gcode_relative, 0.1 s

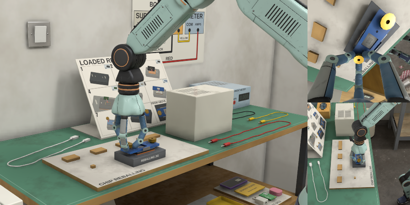R 553 -23 66, 0 1 -100, -96 27 0, 21, tips 0 -19 147, 16 9 147, -16 10 146. Camera -38 959 445, 45 -87 -22, -88 -47 2

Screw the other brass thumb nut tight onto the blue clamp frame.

G91 G1 X0.0 Y0.0 Z0.0 A0.0 B0.0 C0.0 S6.4
